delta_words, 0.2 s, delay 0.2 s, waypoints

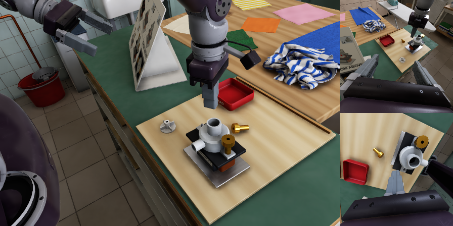R 45 366 450, -1 100 0, -49 -1 -87, 0. L -214 246 605, 82 56 -14, -23 8 -97, 94. Base. Camera 1393, -9 65 76, 99 14 0

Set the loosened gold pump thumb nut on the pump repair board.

R right 6 down 3 away 3 cw 13 tipright 2 open 35 L near 1 tipaway 0 B500500500
